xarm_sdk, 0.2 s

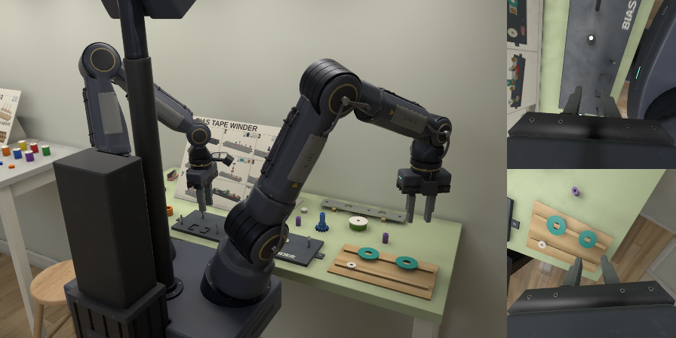R 356 -492 153, 0 0 -100, 50 -87 0, 33. L 296 102 84, 0 -5 -100, -99 -13 0, 34. Base. Camera -662 -608 663, 81 46 -37, 48 -87 -2
right.set_servo_cartesian([356.2, -491.9, 152.8, -179.9, -0.2, 30.1])
right.set_gripper_position(253)
left.set_servo_cartesian([296.3, 102.3, 84.2, 179.8, -2.6, -82.3])
left.set_gripper_position(261)
base.move(0.0, 0.0, 0.0)

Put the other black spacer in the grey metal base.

right.set_servo_cartesian([356.3, -491.9, 152.8, -180.1, -0.2, 30.1])
left.set_servo_cartesian([284.3, 155.4, 80.3, 180.0, -1.6, -78.0])
base.move(0.2, -0.3, 0.0)
